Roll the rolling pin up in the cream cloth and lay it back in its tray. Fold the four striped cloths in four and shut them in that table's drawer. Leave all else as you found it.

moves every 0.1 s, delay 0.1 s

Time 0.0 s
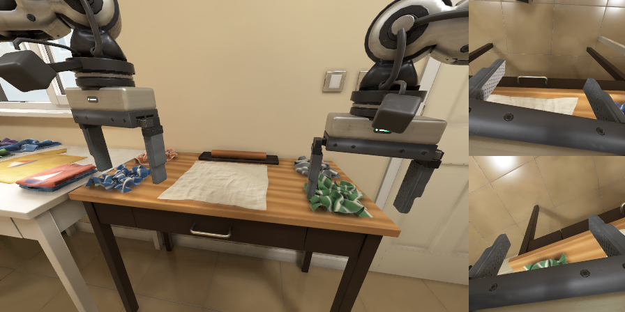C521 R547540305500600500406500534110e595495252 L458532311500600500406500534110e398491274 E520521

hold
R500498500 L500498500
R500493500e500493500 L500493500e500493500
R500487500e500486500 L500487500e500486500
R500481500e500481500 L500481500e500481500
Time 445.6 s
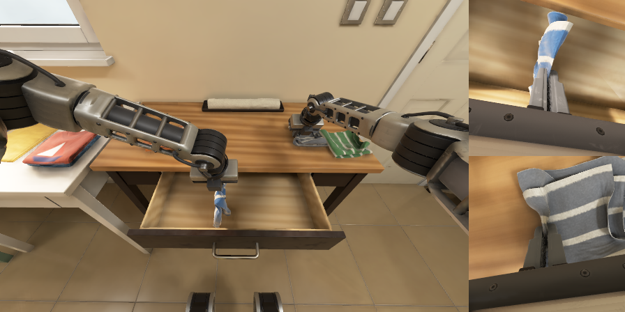C546 R567613393499590544600501500005e583547300 L488606322500596529600500500003e423523304 E500546

hold
hold
R501500499 L499506501
R500494499 L498513501
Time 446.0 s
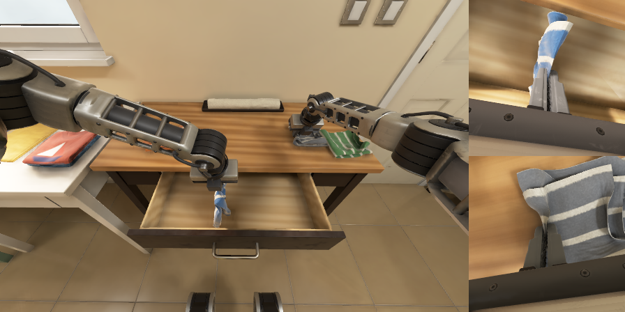C546 R567613393500590544600500500005e583547301 L488606323500596529600500500003e423523304 E500546

R498487500 L496519501
R497482500 L495521501
R497480499 L494522501
R498478500 L494521501
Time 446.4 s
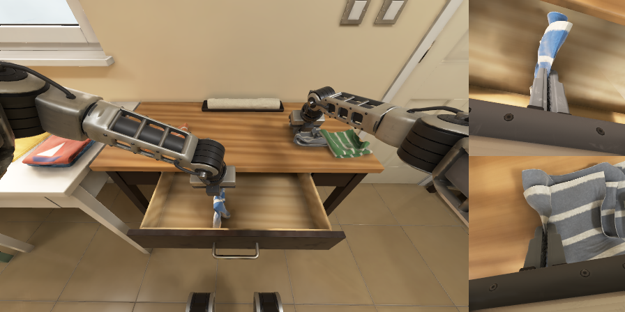C546 R566608392500590543600500500004e584544300 L487613323500596529600500500003e422528304 E500546

R499475500 L491519501
R500472499 L488518501
R502468498 L485517501e493507497
R502465498 L482517501e490505496
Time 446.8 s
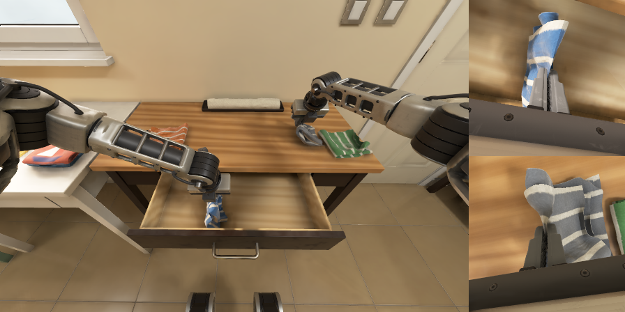C546 R565597392500590543600500500004e587539300 L483622323500596529600500500003e420534303 E500546

R502465498 L480516501
R502467497 L480516501
R501473496 L480515500
R501480494 L481514500
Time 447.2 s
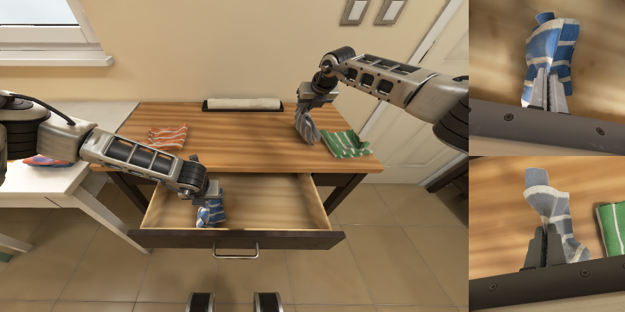C546 R566582391500590543600500500004e590532299 L475630324501596529600499500003e415536301 E500546

R500486490 L483514501
R498491484 L483513501e486512491
R497494476 L483513500e485512490
R495495469 L484513500e489509492
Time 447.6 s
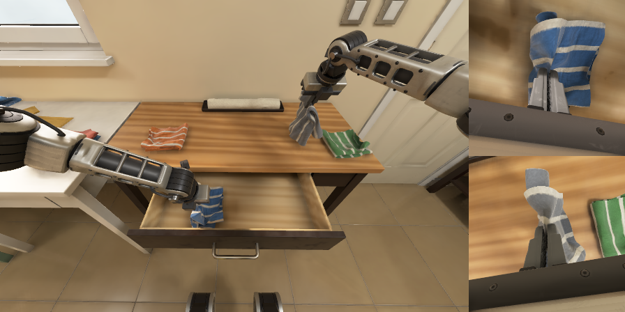C546 R566575386500590543600500500004e595529296 L467636324500596529600500500003e409540297 E500546

R494495464 L485512501
R494496462 L484511501e489509491
R494497462 L486511500e488512489
R494497465 L487510500e492509492
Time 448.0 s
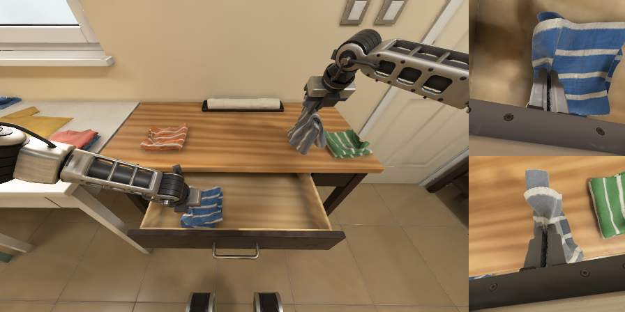C546 R564573371500590544600499500004e605528288 L459641324501596529600499500003e404544294 E500546

R495497471 L490507500e495505495
R496498479 L493506500
R498499489 L495504500
hold
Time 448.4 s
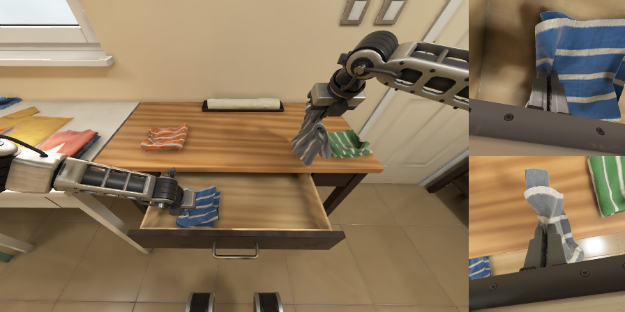C546 R562572358500590544600500500004e611527283 L455645324501596529600499500003e401547291 E500546

R500501500
L500501500500500501500
hold
hold
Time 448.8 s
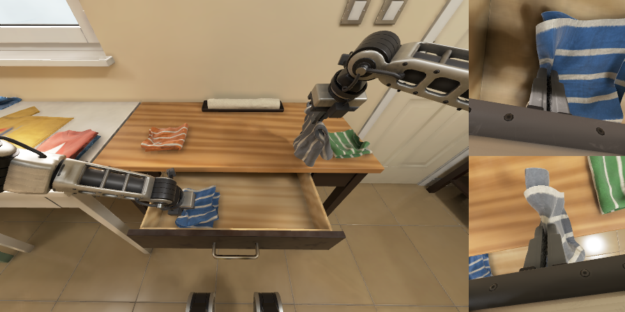C546 R562572357500590543600500500004e612527282 L455645324501596529600499500003e401547291 E500546

hold
hold
R500500501
hold
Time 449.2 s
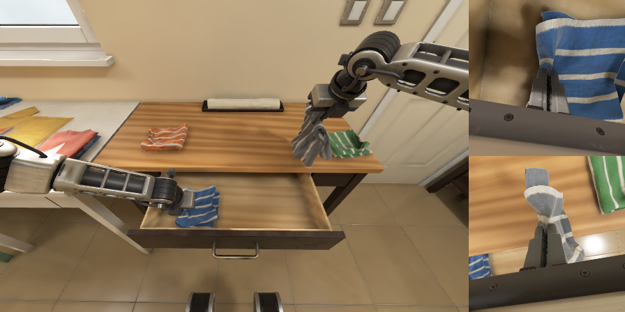C546 R562572357500590543600500500004e612527282 L455645324500596529600500500003e401547291 E500546

hold
hold
hold
R499500498 L499502500500500500512
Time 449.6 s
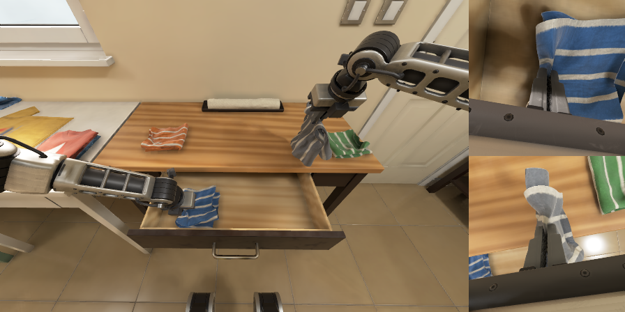C546 R562572358500590543600500500004e612527282 L455645324500596529600500500003e401547291 E500546

R498500495 L499501500500500500527
R497500492
R496500489 L499499501
R494500484 L496496500
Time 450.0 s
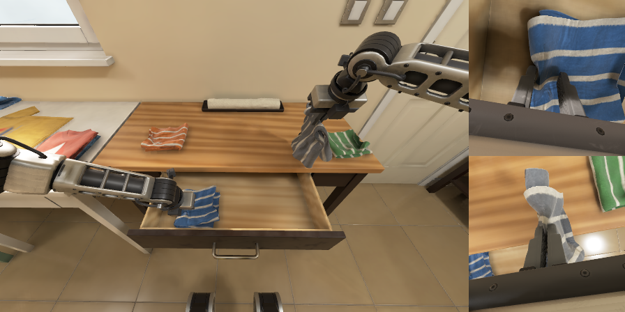C546 R561572355500590543600500500004e612527281 L454645324500596529600500499030e401547291 E500546

R491500479 L492493499
R489500475 L489489499
R488500474 L489485499
R488501475 L493480498
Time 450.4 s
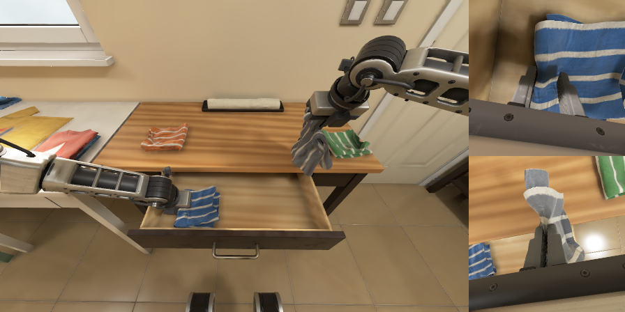C546 R557572347500590543600499500004e614527279 L451642324500596529600500500030e397545289 E500546

R488502476498500500500e501496498 L497475498500500500503e492482496
R488503477497500500500 L499467498
R488504478497500500500 L499462497
R488506480497500500500 L499459497
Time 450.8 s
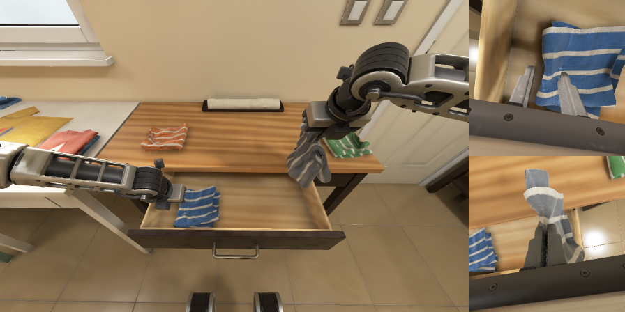C546 R552573336500591542600500500004e615526278 L449631323500596530600500499033e393537286 E500546

R488507482497500501500 L499458498
R489508486497500501500 L499461499e492478491
R490509489498500500500 L498465500499500500503
R491512492 L498469504
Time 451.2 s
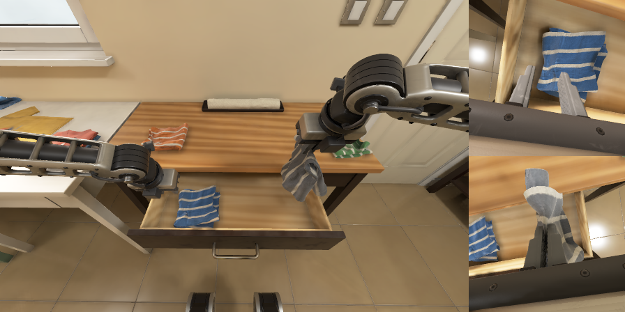C546 R547575328500593538600500500004e613527280 L449612322500596530600500500033e388528281 E500546

R491514495 L497471509
R491518497 L497472517
R492522497 L496474524
R493524497 L496476529
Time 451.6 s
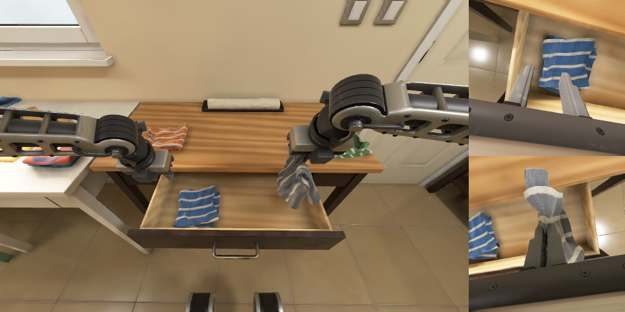C546 R543582325500593537600500500004e611530283 L447599326500596529600500500036e387522279 E500546

R493525498 L496479532500500500504e508489507
R494523499e495508505 L496485533e511490510
R495521499e496507504 L497491533
R496518500e497507503 L498497534
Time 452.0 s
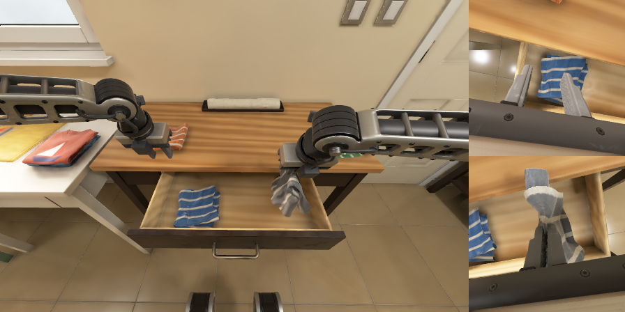C546 R539592324500593537600500500004e609534285 L445590340500596528600500500040e390518282 E500546

R497516500 L498502536501500500503
R497516500 L498506539
R497515501 L499509541
R498514501 L499510543
